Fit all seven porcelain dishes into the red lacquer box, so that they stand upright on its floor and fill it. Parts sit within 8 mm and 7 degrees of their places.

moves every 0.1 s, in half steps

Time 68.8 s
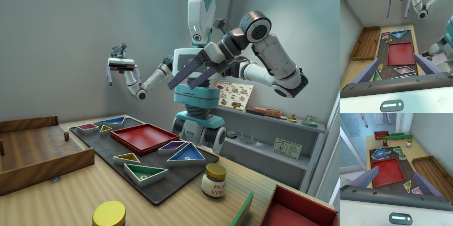C514 R450519444536560429409504458128e453541523 L512511390439567543559502581128e611499396

hold
B500500503
B499500511
B499500523
R502500499 B499500534
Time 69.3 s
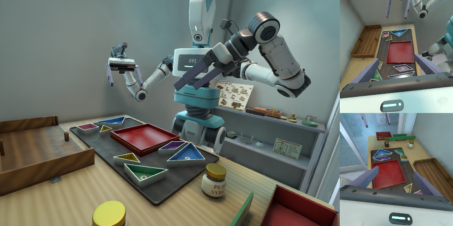C514 R453519439539560430412504454128e453541519 L518511389437567540555502583128e615499398

L504500498 B498500544
R501500497 B497500553
B497500561
B497500568
R502500499 B497500572
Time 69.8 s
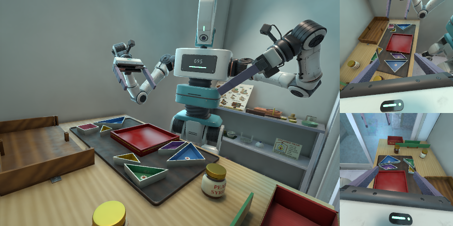C514 R475519419554560441424504435128e456541499 L550511385430567524535502594128e641499415

B497499575
B497499576
L500500500 B497500576
B497500574
B497500571
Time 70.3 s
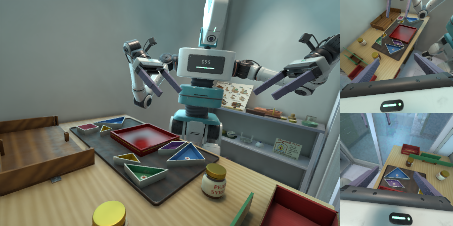C514 R508519402569560459446504416128e466541472 L589511391426567503506502600128e668499445

B497500565
B497500558
B497500550
R498500501 B498500541
B499500530
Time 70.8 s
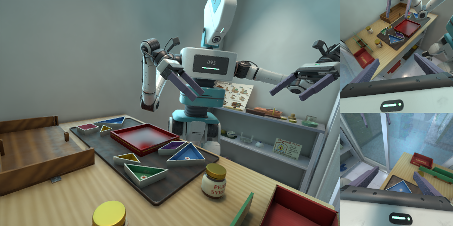C514 R532518396575560473464504407128e479541456 L614511401426567488487503599128e681499472

R497500499 L497500499 B500500519
R497500499 B500500508
R496500500 L497500499
L497500499
hold
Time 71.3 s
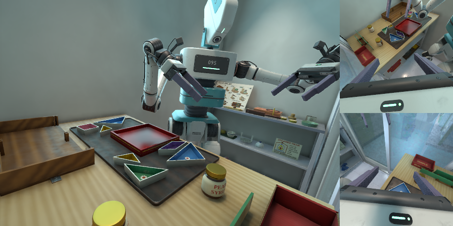C514 R534519396576560475466504406128e481541453 L616511402427567487485502599128e683499476

hold
hold
R497516493502494504460e482492499
R496534484504486509460e462484496
R494550474505480513460e451472492
R492560469506476515460e451462486
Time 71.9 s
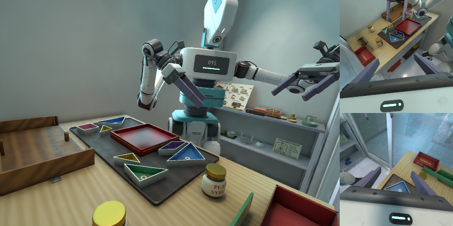C514 R534525392574565484475505403098e474537452 L616511402427567487485502599128e683499476

R491568467507474517460e459456478
R490570465506474519460e472452473
R490570465504474520460e483448468
R490570465502474521460e503452464
R489572463502474521465
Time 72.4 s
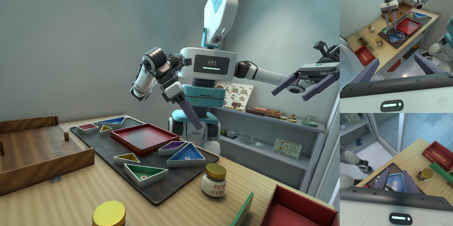C514 R531545383562578506500507400048e468524444 L617511402427567487485502599128e683499476

R492570464501474519500
R491566467499474518500
R492560471497476519500
R493546477498482516500
R496532484497488510500
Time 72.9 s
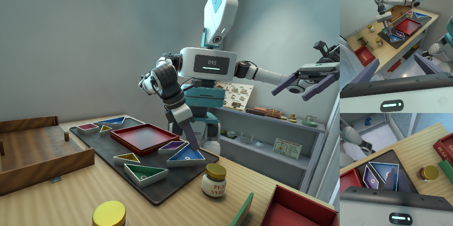C514 R529561375546587519522510403015e481514434 L617511402427567487485502599128e683499476

R497516493498494505500
hold
hold
hold
R501514497
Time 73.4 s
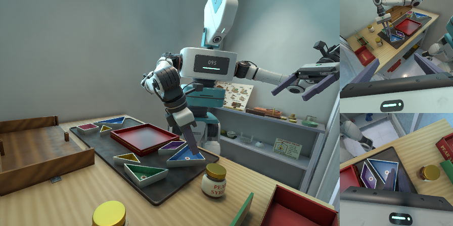C514 R529563374543588519524509403015e483513433 L617511402427567487485502599128e683499476

R501526497
R500532500
R500532500
R501530502
R501522502
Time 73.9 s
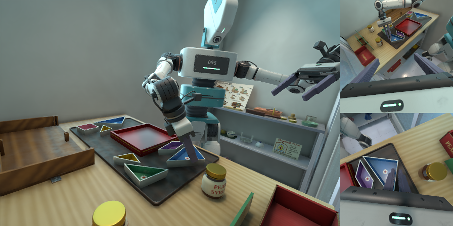C514 R529571374543588519524509403015e484515434 L617511402427567487485502599128e683499476

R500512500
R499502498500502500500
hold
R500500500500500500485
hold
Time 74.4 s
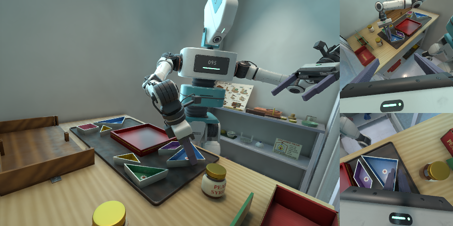C514 R529573373544588519523509403015e484516434 L617511402427567487485502599128e683499476

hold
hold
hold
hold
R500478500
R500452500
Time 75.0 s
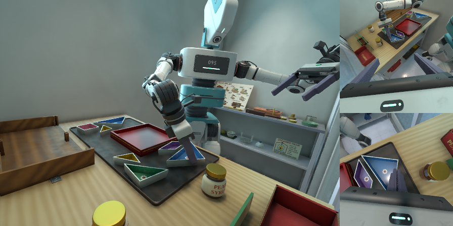C514 R529571374544588519523509403002e484516434 L617511402427567487485502599128e683499476

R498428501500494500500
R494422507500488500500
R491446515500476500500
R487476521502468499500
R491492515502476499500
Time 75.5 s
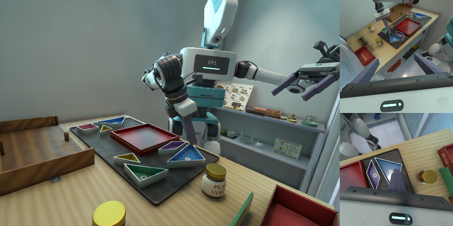C514 R527556376540588526539509408000e484508431 L617511402427567487485502599128e683499476

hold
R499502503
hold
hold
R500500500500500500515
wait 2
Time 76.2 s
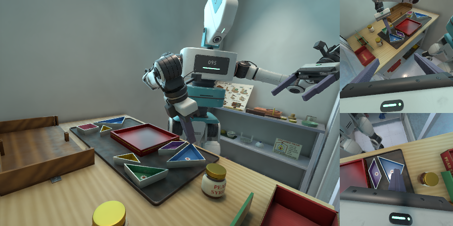C514 R526556377539588528543509410000e484508431 L617511402427567487485502599128e683499476

hold
hold
hold
hold
R503506497500504500500
R505514491500510500500
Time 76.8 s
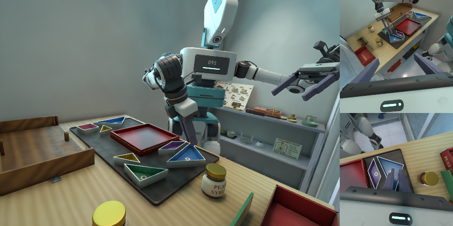C514 R527557376540588527541509409015e484508431 L617511402427567487485502599128e683499476

R507522486500518500500
R510526483500524500500
R508524484500522500500
R507520486500516500500
R505512491500510500500
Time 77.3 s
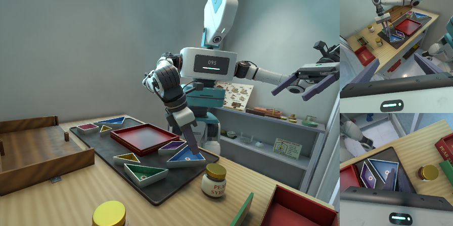C514 R529563373544588520524510403015e484512432 L617511402427567487485502599128e683499476

hold
hold
R500502500
R500514500
R500526500
R498532501
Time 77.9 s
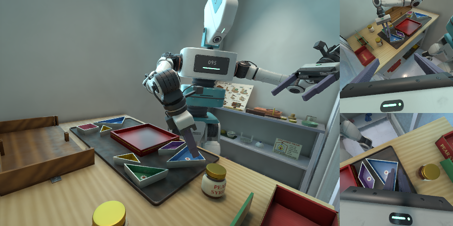C514 R529566372544588519523510403015e485513433 L617511402427567487485502599128e683499476

R500534500
R500528500
R500520500
R500512500
hold
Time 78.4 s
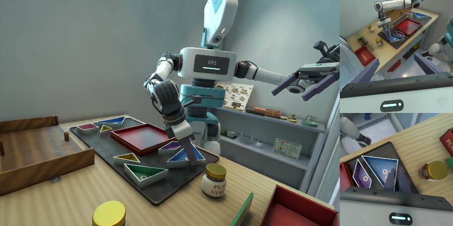C514 R529573372544588519523510403015e486515433 L617511402427567487485502599128e683499476

hold
R500500500498500501485
R500500500
hold
hold
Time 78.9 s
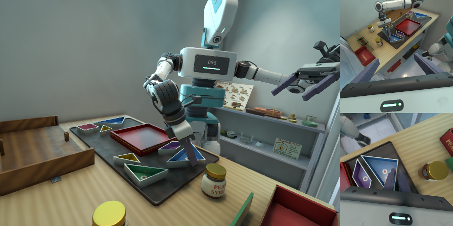C514 R529573372543588519523509403011e485515434 L617511402427567487485502599128e683499476

hold
hold
hold
hold
R500476500
R500452500500498500500
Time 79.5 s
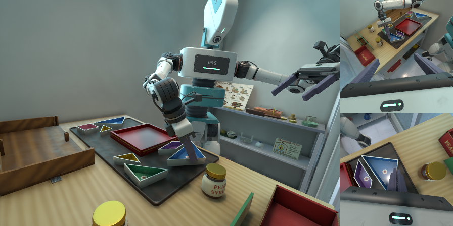C514 R529569372543588518524509403002e485515434 L617511402427567487485502599128e683499476

R497430503500494500500
R495424509502488499500
R490442517502478499500
R487472527502468499500
R484492530500462500500
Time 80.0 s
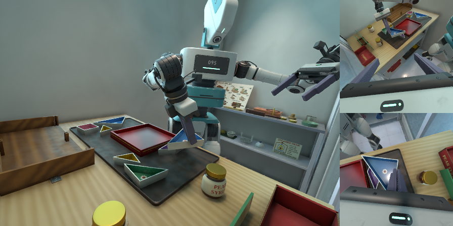C514 R526556377539588527543509410002e485509431 L617511402427567487485502599128e683499476

R483498533500462500500
R483502533500464500500
R484502530502464499500e497488497
R483502527503462501500e497478497
R482500525501464502500e494480496
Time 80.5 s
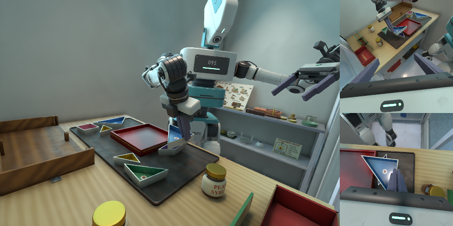C514 R522556385527588539572509431002e484506431 L617511402427567487485502599128e683499476

R484500524500464500500e493480494
R482502520500464500500e495478493
R483502518500464500500e499478492
R485502517502464499500e504480494
R484502513502462499500e507480497
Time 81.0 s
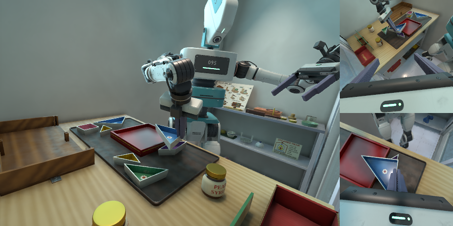C514 R517557390512588546591509460002e483501429 L617511402427567487485502599128e683499476

R485502511501462502500e509482496
R487502510501464502500e507484497
R487502510500464500500e502488499
R484502513500464500500e494488500
R482502518501464502500e484488504
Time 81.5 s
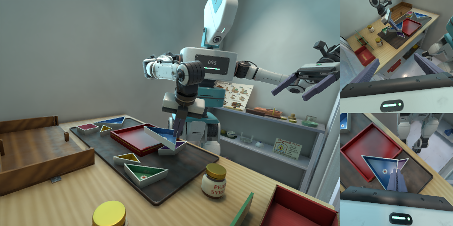C514 R513558393495588547599509495002e483497429 L616511402427567487485502599128e683499476

R483502522500464500500e476484504
R485500521500464500500e477480503
R485500521500464500500e479472502
R484500519500464500500e481468501
R484502519501464502500e483466505
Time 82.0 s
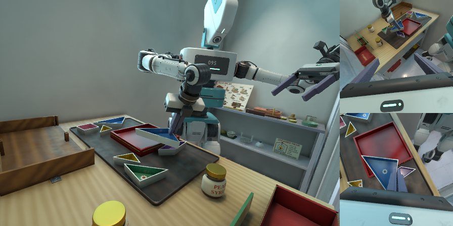C514 R508559399478588542595509529002e477490429 L617511402427567487485502599128e683500476

R483502522501464502500e484464504 Le501498502
R483500522502464499500e482466503
R483500522502464499500e483482505
R485500521500464500500e483488505
R485502521501464502500
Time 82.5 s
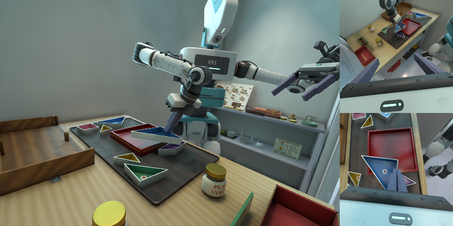C514 R503559405465588532579509561002e472483431 L616511402427567487485502599128e683499476

R484502519500464500500
R485502521500464500500
R485500521500464500500
R483502522501464502500
R482502520501464502500
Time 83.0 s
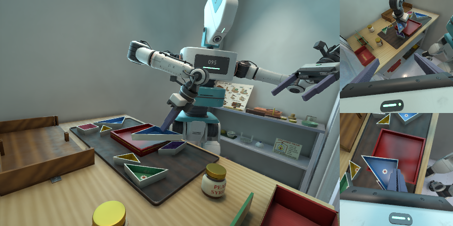C514 R499560411456588518553509584002e465482433 L617511402427567487485502599128e683499476

R484500519500464500500
R485500521500464500500
R485502521500464500500e477488514
R485502521500464500500
R483500522501464502500
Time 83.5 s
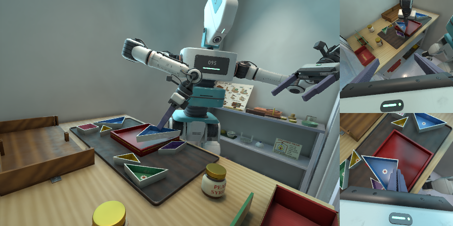C514 R494561416453588501520510598002e458480437 L617511402427567487485502599128e683500476

R485502521501466502500
R486502519500468500500
R488500513500474500500
R493500509500484500500
R498500505500492500500
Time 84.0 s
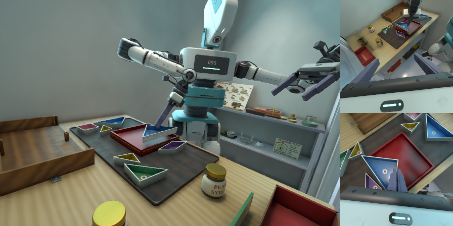C514 R491561421454588490496510599002e452479441 L616511402427567487485502599128e683500476

hold
hold
R500506500
R497512499
R497520499
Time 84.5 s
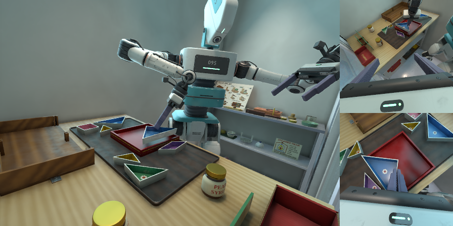C514 R491563420454588490495509599002e452480441 L617511402427567487485502599128e683500476

R502526499499500498500
R504528498
R501526497
R501518497
R502512499
